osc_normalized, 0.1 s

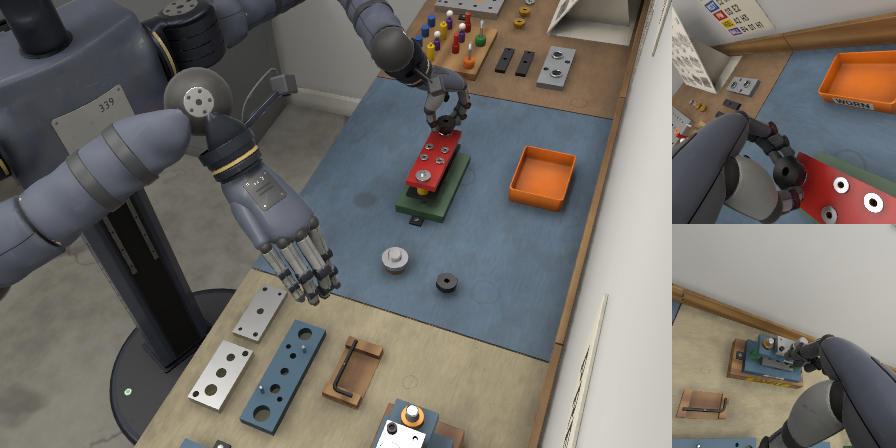R 573 37 312, 0 0 -100, 100 0 0, 96, tips 15 -12 123, 21 106 124, 4 106 125, -13 107 122, -28 104 102. L 391 535 114, 1 -1 -100, -23 -97 0, 30, tips 15 -24 124, 24 -69 125, 6 -70 125, -10 -42 56, -22 -42 51. Camera 1002 -218 915, -54 40 -74, 68 73 -10

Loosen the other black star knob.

[0.000, 0.000, 0.000, 0.000, 0.000, 0.000, -1.00, 0.000, 0.000, 0.000, 0.000, 0.000, 0.000, 0.000, 0.000, 0.000, 0.000, 0.000, 0.000, 0.000, 0.000, 0.000, 0.000, 0.001, -0.005, -0.012, 0.003, 0.321, 0.69, 0.000, 0.000, 0.000, 0.000, 0.000, 0.000, 0.000, 0.000, 0.000, 0.000, 0.000, 0.000, 0.000, 0.000, 0.000]
